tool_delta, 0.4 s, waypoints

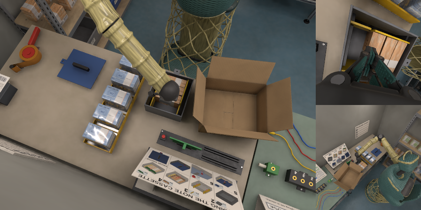R 24 1076 422, -2 97 25, 32 -23 92, 0. Base. Camera 1207, -2 94 34, 100 2 0

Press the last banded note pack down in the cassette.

R493478536503488501500 B500500500
